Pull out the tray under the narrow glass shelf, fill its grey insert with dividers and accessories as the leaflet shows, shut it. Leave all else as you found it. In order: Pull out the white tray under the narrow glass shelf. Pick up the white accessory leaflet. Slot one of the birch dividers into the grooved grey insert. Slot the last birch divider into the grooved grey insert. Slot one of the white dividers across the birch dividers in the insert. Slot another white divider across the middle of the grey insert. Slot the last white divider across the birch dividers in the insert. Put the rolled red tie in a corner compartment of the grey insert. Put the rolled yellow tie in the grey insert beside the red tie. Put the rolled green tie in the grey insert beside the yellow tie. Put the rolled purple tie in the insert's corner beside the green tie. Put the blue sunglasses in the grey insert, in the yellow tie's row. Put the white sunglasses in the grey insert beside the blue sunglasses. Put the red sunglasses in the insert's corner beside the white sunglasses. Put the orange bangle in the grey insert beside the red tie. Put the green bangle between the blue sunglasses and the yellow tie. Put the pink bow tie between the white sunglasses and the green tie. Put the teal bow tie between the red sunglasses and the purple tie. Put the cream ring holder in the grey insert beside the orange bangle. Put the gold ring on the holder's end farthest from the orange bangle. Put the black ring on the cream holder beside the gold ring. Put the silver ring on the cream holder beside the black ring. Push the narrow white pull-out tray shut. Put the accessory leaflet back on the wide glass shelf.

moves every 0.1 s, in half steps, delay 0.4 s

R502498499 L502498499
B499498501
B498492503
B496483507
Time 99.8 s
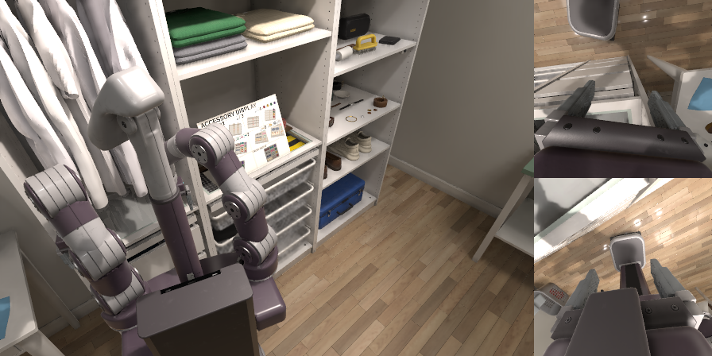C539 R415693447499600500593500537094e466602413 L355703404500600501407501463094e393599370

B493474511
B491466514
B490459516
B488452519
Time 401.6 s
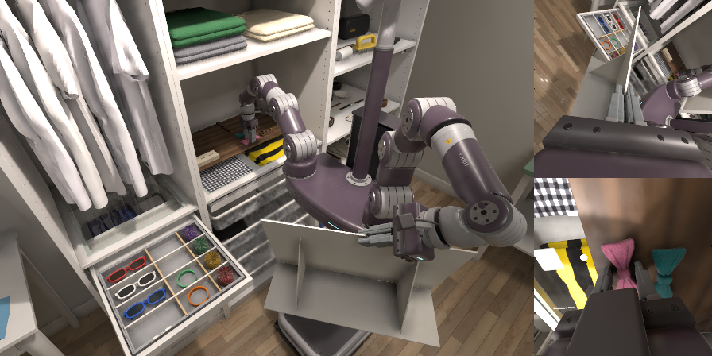C539 R471719607500600500431500572042e495625555 L547625359436564543519458589007e586581401

hold
hold
hold
hold
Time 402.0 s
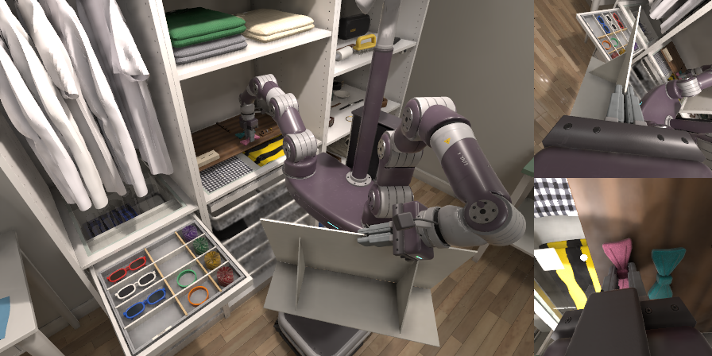C539 R471719607500600500431500572020e495625555 L547625359436564543519458589007e586581401

R501498497502500499495
R501486497
R501466497500500500500
R505442490
R514428472
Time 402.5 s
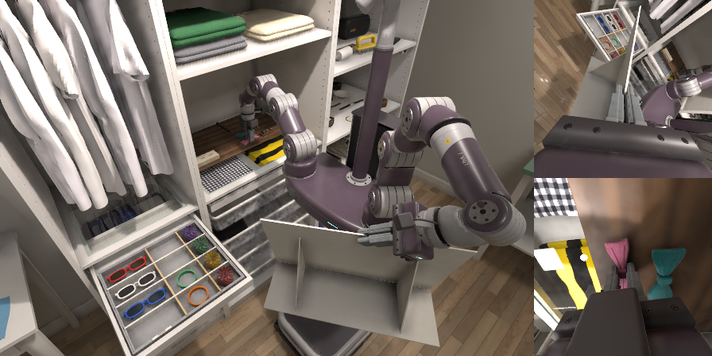C539 R471719607500600500431500572016e495625555 L547625359436564543519458589007e586581401

R515438468
R508466480
hold
hold
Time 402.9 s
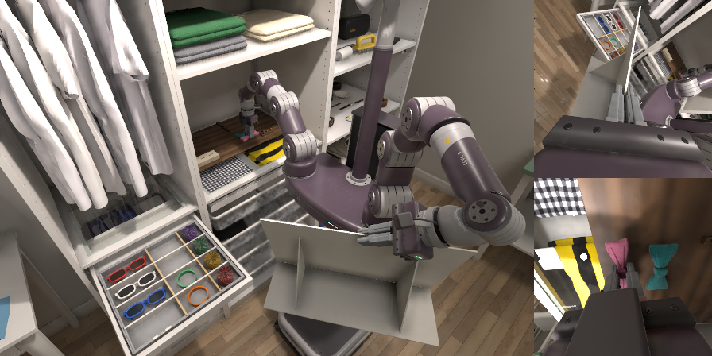C539 R472709605500600501431499572016e497616551 L547625360436564543519458589007e586581401

hold
B501504500
B504513500
B507523499
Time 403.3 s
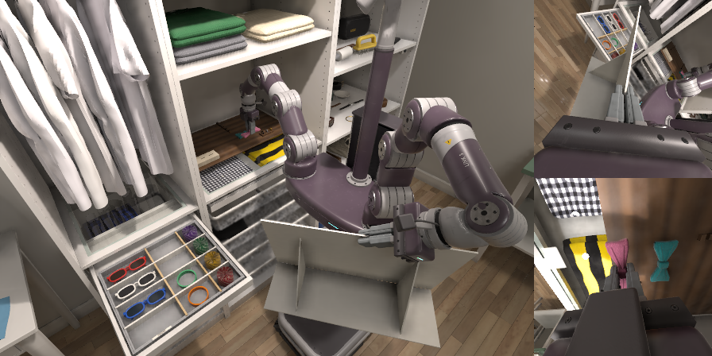C539 R473705603500600500431500572016e498612549 L547625359436563544519458589007e586581401

B508524499
B505515499
hold
hold
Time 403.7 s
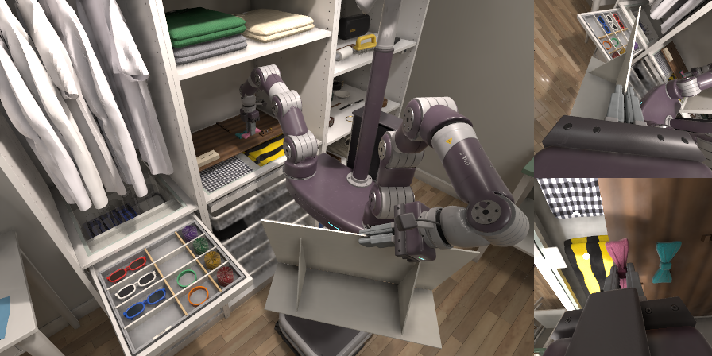C539 R474706601500600499431501572016e499612547 L548625357436564543519459589007e587581399

hold
hold
hold
hold
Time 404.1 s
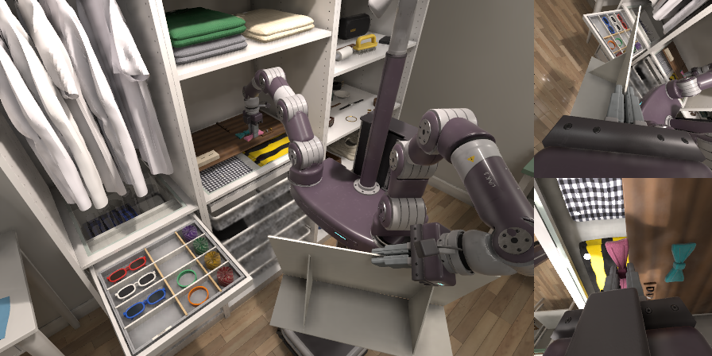C539 R477704593500600501431499572016e502613540 L551626349436563544519458589007e589581392

hold
hold
hold
R517500448
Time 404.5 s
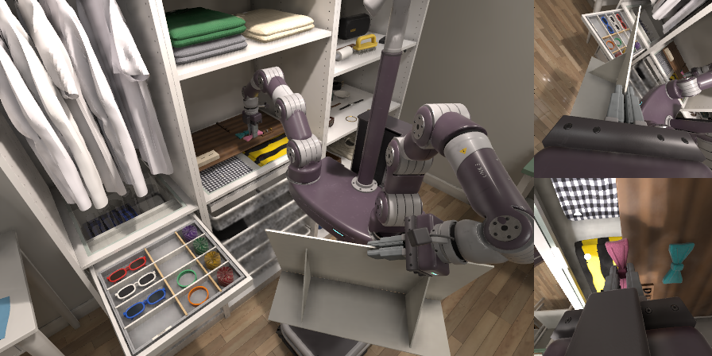C539 R477705595500600500431500572016e502612541 L550625351436563544519458589007e589581392

R532498393
R540496365500502500500
R540496365
R537500368
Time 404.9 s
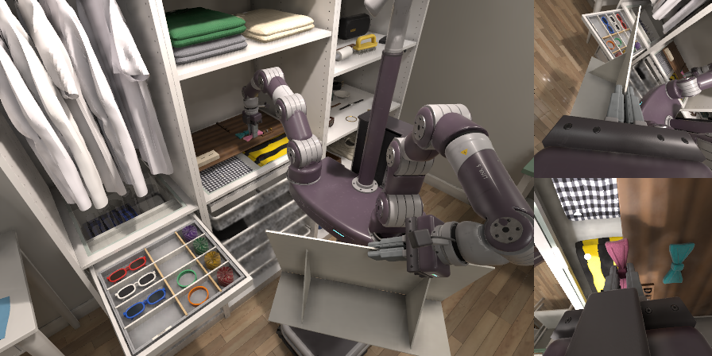C539 R477705594500600500431500572016e502613541 L550625351436564544519458589007e589581392

R533502371497502499500
R524502368
R511502366
R496504365497500499500
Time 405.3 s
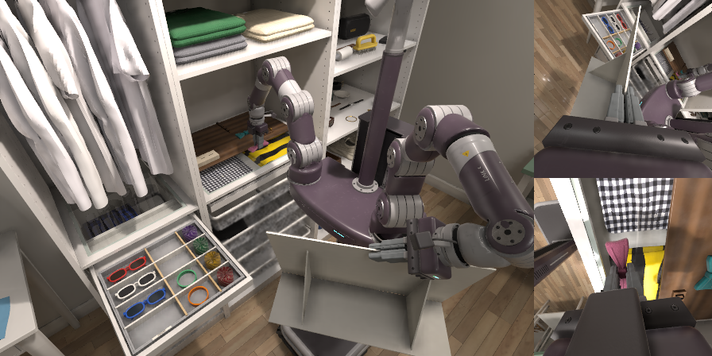C539 R485705566500600501432499573016e506599526 L550625350436563544519458589007e589581392

R480506370497502499500
R463506373
R449508378
R435510385
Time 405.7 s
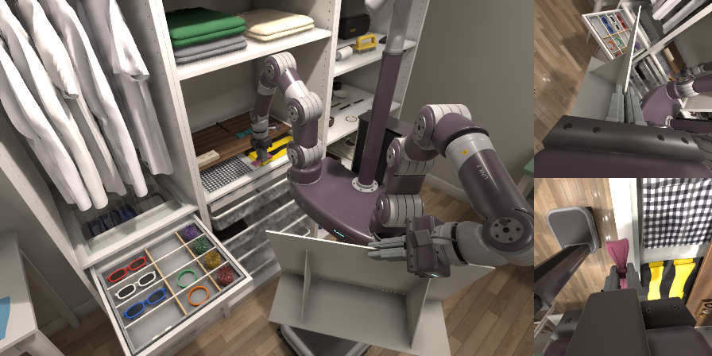C539 R489706538500600502432499574016e510590510 L550625351436564544519458589007e589581392

R425510392496502501500
R419508394
R417508395
R417510395
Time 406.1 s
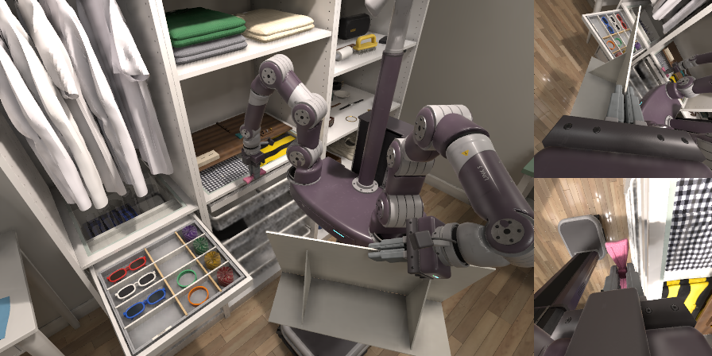C539 R477708509501600502433499574016e504589494 L550625350436563544519458589007e589581392

R417512395497502503500
R418512397
R418512397496502501500
R417512395
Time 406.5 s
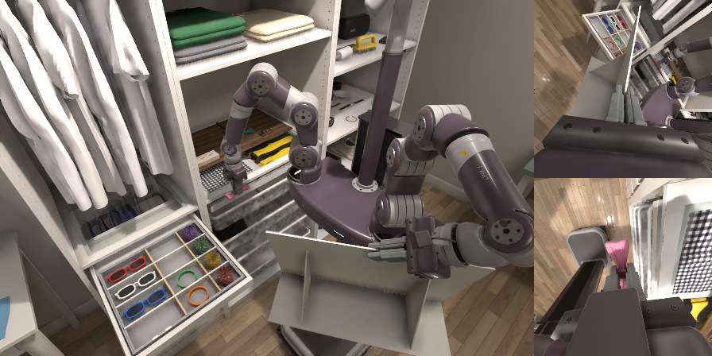C539 R460710487501600502434500575016e493592484 L550625350436563544519458589007e589581392

R417514395
R418514397499502503500
R419516396
R419516396
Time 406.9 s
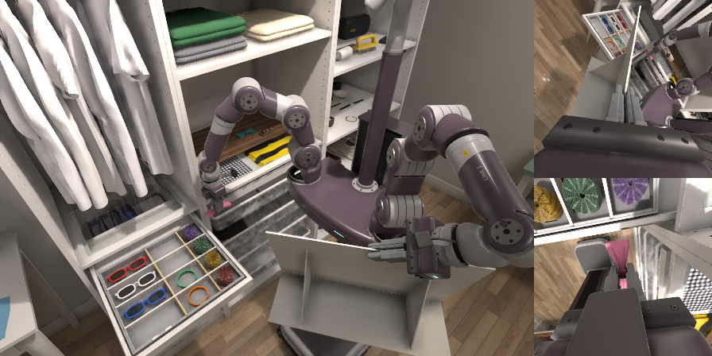C539 R444713467501600501435500576016e484598475 L550625350436563544519458589007e589581392

R419518396
R426518404
R438520419499502503500
R460522448
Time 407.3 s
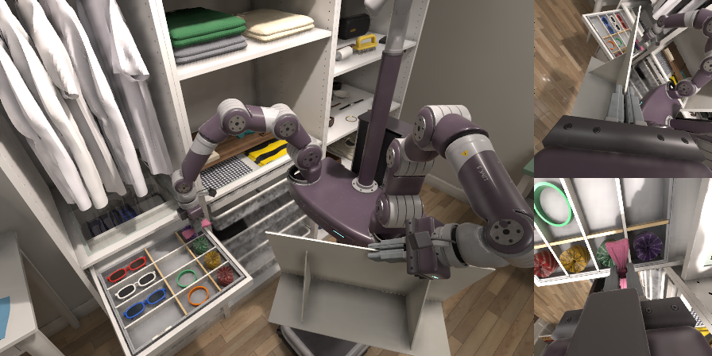C539 R427716445501600501436500577016e474609462 L550625350436564544519458589007e589581392

R481524475
R493514492
R499504498
R503498501498500501500
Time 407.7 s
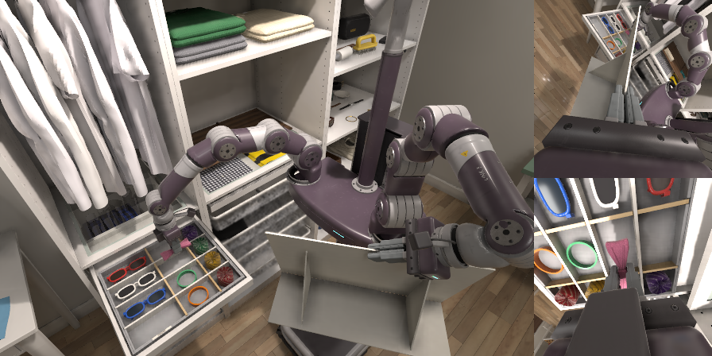C539 R411721425501600502437500577016e464628450 L550625350436564544519458589007e589581392

hold
R501498502
hold
hold
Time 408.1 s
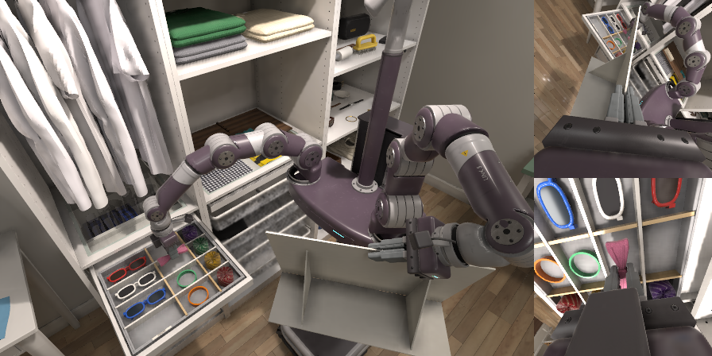C539 R410723424501600500437500577016e464630449 L550625350436564544519458589007e589581393

hold
R503496501
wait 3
R500518500
R499538498
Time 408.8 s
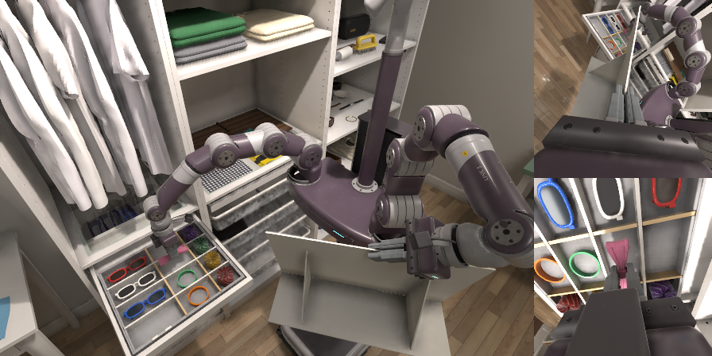C539 R410723424501600500437500577016e464630449 L550625350436563544519458589007e589581392

R499544498
R499538498501500502500
R503534501
R503530501
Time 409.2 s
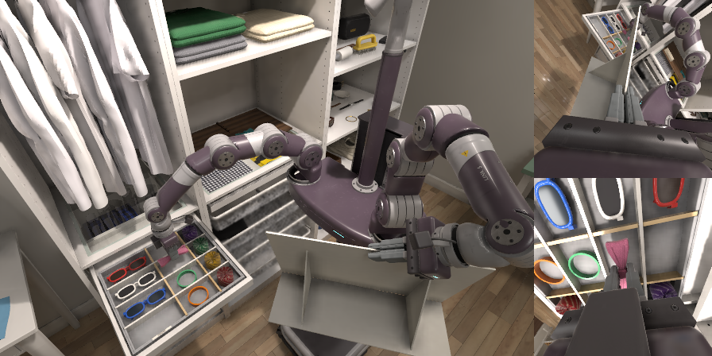C539 R410726424501600500437500577016e463631449 L550625350436563544519458589007e589581392

R503518501
hold
hold
hold
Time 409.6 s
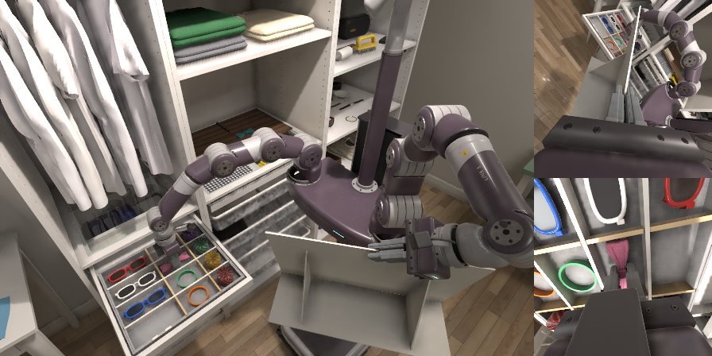C539 R410735423500600501437500577016e462638448 L550625350436564544519458589007e589581392

hold
R503500501500500500514
hold
hold
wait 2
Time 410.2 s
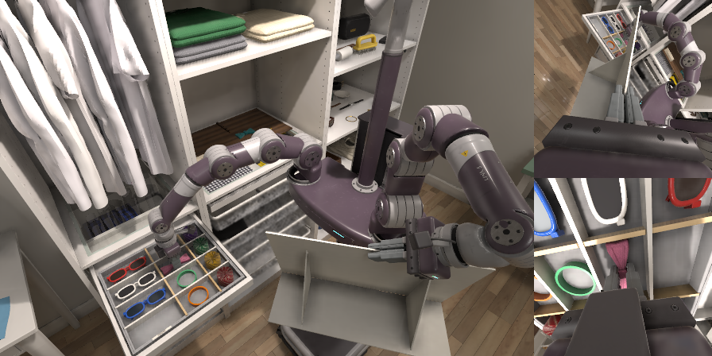C539 R410736423500600501437500577016e462640448 L550625350436563544519458589007e589581392

hold
R501458502
R502420506499502503500
R516410522497510505500
R536422545499522503500
R556444574498540501500
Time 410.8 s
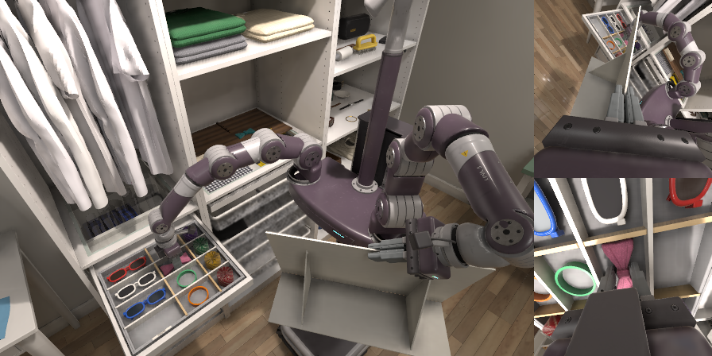C539 R410737423500600501437500577030e462640448 L550625350436563544519458589007e589581392

R574466598500552500500
R584478607499556498500
R584480609501558497500
R586482609501558497500
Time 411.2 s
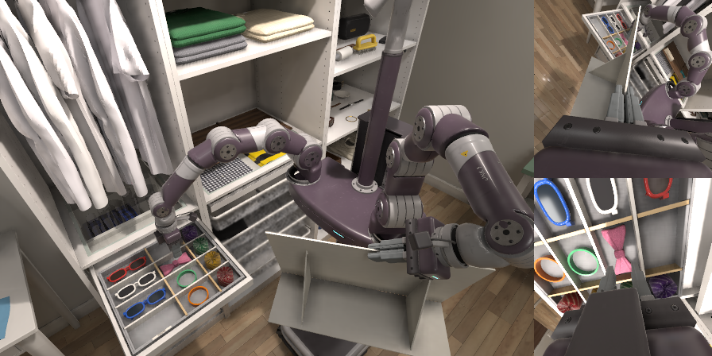C539 R415719430497600499446499584030e469618455 L550625350436563544519458589007e589581392

R586482609501556497512
R586484609501556497500
R587486606501558497500
R587486606501560497500
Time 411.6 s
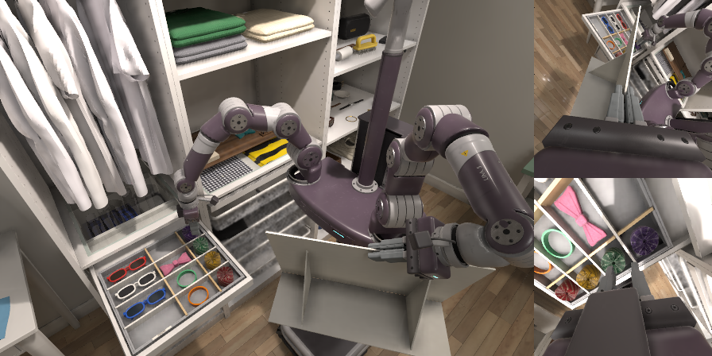C539 R432714452497600500485500599030e479603467 L550625350436564544519458589007e589581392

R587488606501560497500
R589490605501558497500
R589492605502558499500
R589492603502558499500
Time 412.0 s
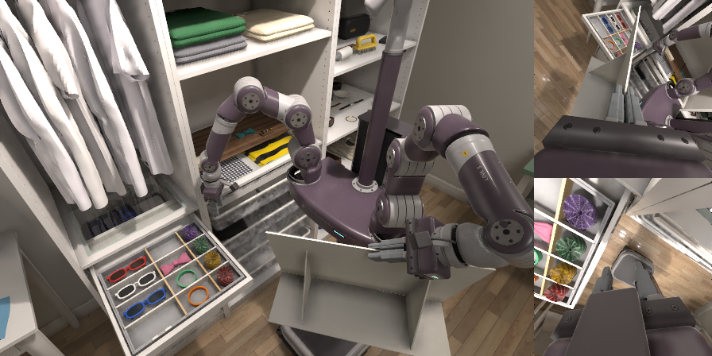C539 R448712472497600500521501598042e487596476 L550625350436564544519458589007e589581392

R589492603501558497500
R587492606501558497500e540486550 Le500502500
R582492608501560497500e536490551
R574494615503562497500e535498554
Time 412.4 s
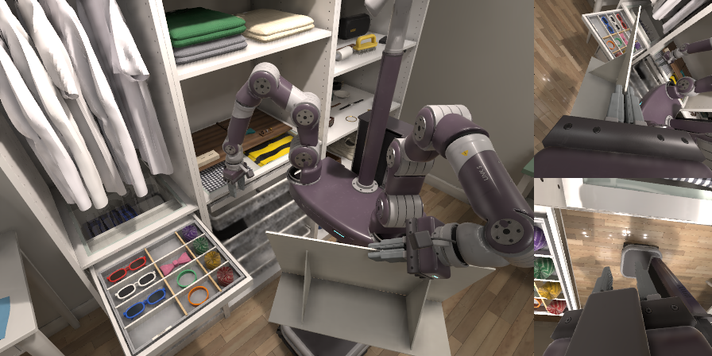C539 R466710494497600500560502580042e499590488 L550625350436564544519458589007e589581392

R563494620503562497500e529504556
R548494627503564497500e520510561
R533494632503566497500e511518566
R513496635503564497500e502526569
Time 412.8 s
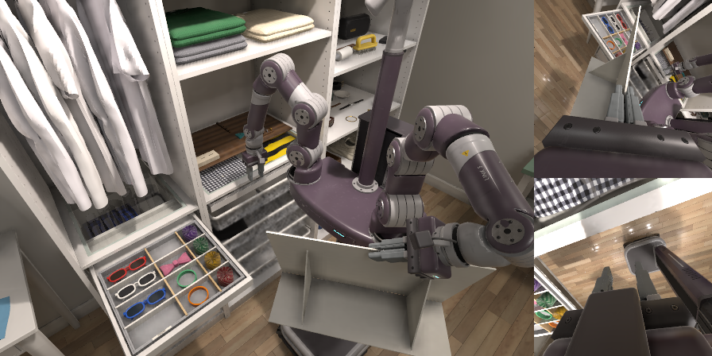C539 R484708516497600500588503547042e508587499 L550625350436564544519458589007e589582392

R496496636504562499500e491532570
R481496635504562499500e485538570
R472496633502560499500e481546569
R465498631502558499500e477554571
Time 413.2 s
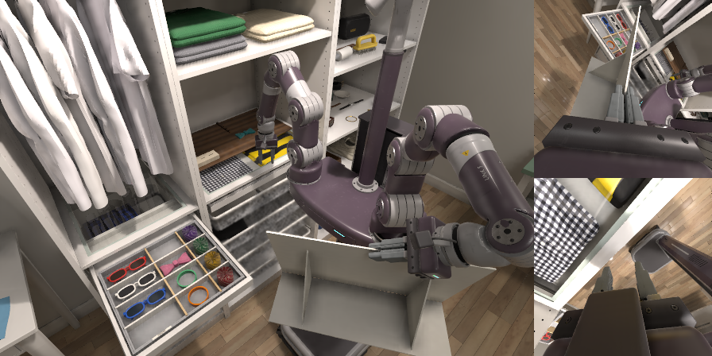C539 R494707543498600501600502502042e513590512 L550625350436563544519458589007e589582392

R463498630504558501500e476560569
R461498631504558501500e476570569
R464498621503554501500e479576564
R478498575503534501500e486552540
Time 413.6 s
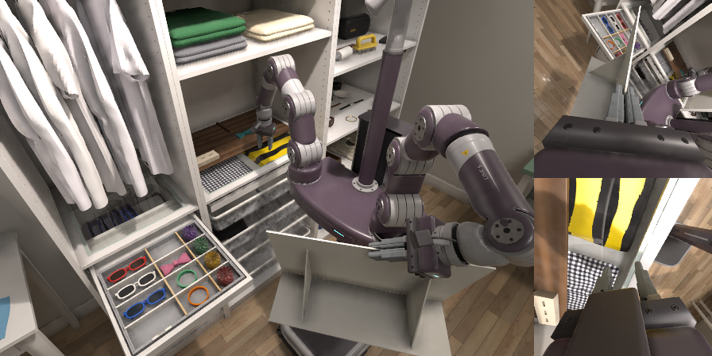C539 R490706575499600501588502453042e509601531 L550625351436564544519458589007e589582392

R492498528e496518512
Re499500498
hold
hold
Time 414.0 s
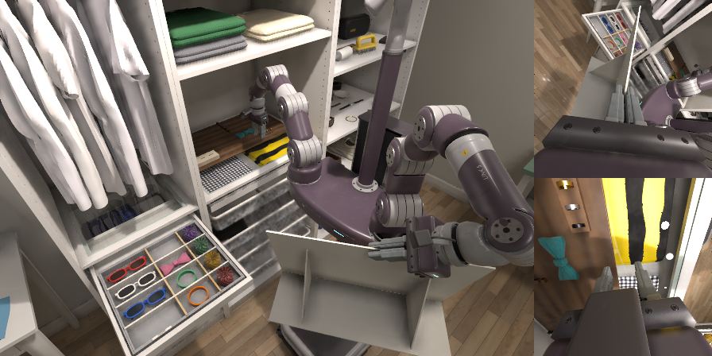C539 R483706601500600502564502423042e505615544 L550625351436564544519458589007e589582392

hold
R498500501
R497500499
hold
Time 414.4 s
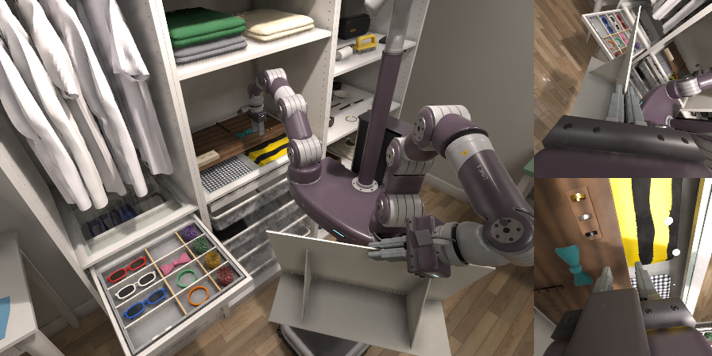C539 R482705602499600503562503422042e505615544 L550625351436563544519458589007e589582392

hold
hold
hold
B500496500
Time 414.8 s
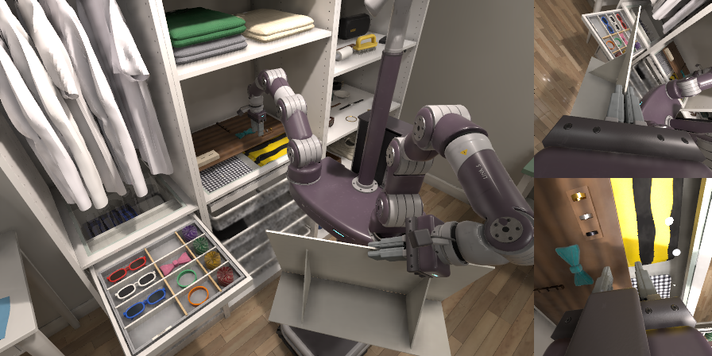C539 R482706602499600503562503422042e505615544 L550625351436564544519458589007e589582392

B502485500
B503470501
B504458502
B505452502
B505452501
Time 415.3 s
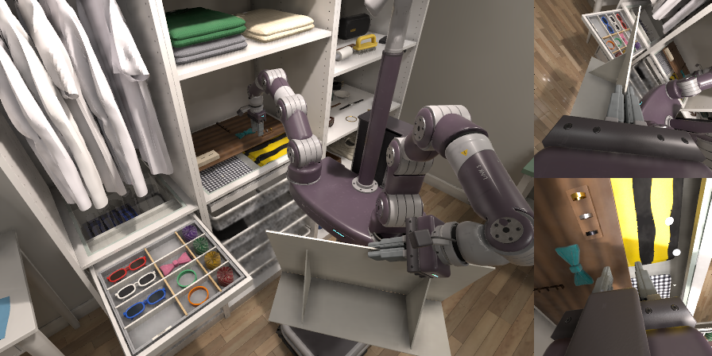C539 R482706602499600503562503422042e504615544 L550625351436563544519458589007e589582393

B504460501
B503473501
hold
hold
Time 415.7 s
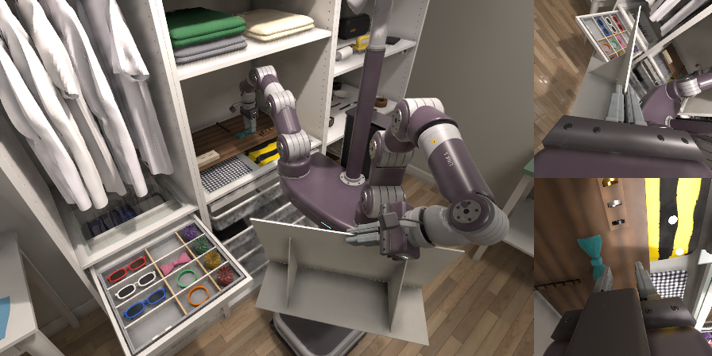C539 R470706613499600503562503422042e492616556 L539625363436564543519458589007e578582405

hold
hold
hold
hold
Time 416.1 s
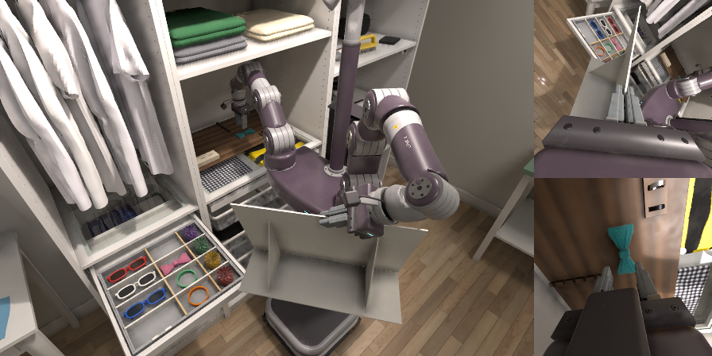C539 R460706623499600503563502422042e484614563 L529625372436564543518458589007e569582412

hold
R503496495
hold
hold
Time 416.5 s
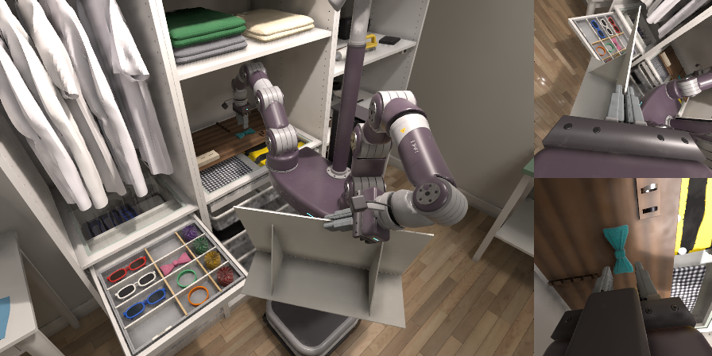C539 R461706621499600503563503422042e484615564 L531625370436563543519458589007e569582413

R511530509497504499500
R520560517493506498500
R516566512
R507552502
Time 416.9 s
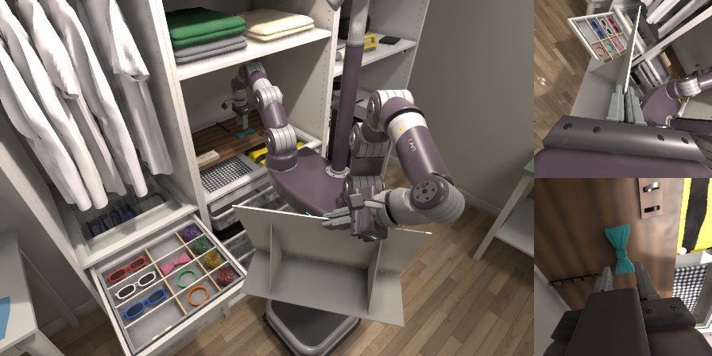C539 R461706621499600503563503422042e484615564 L531625371436563543519458589007e569582412

R503528497
hold
hold
hold
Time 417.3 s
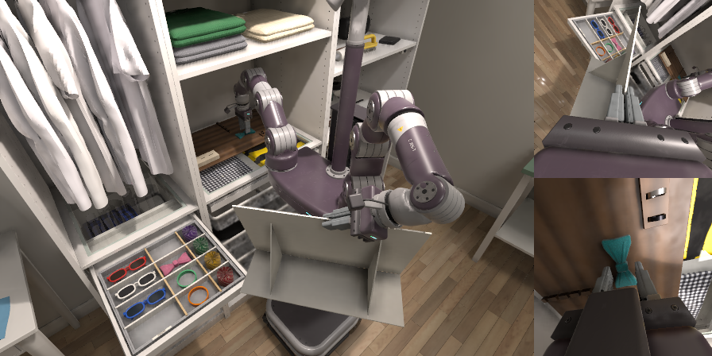C539 R464716624500600500560500420042e484623568 L531625371436564543519458589007e569582413

R499498498500502500471
hold
hold
hold
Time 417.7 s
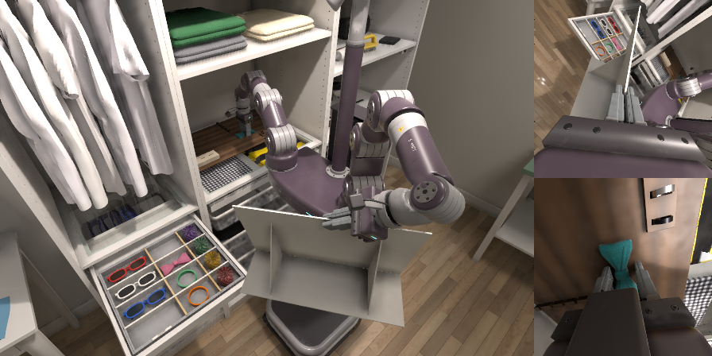C539 R464719624500600500560500420042e484625569 L531625371436564543519458589007e569582413

R501498497
hold
hold
hold
